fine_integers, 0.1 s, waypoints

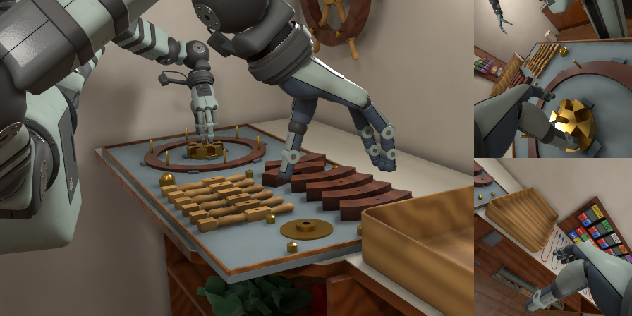R 441 -409 241, 0 1 -100, 100 7 0, 81, tips 13 -10 103, 18 89 104, 3 90 105, -11 90 102. L 375 508 65, -2 0 -100, -12 99 0, 79, tips 13 6 104, 20 -84 106, 5 -88 105, -8 -34 56. Base. Camera 267 -1051 438, 11 96 -27, 99 -14 -7
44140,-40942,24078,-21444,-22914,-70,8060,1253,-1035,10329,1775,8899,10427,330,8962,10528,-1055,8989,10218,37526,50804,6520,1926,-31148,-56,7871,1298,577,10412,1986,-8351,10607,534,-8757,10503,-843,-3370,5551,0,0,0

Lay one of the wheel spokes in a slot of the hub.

44137,-40888,24094,-21437,-22906,-93,8060,1251,-1032,10330,1776,8896,10428,329,8961,10529,-1056,8988,10219,37253,48822,8520,1927,-31151,-55,6060,1298,-623,10412,1986,-7551,10507,534,-7657,10503,-838,-3364,5528,31,2,-2
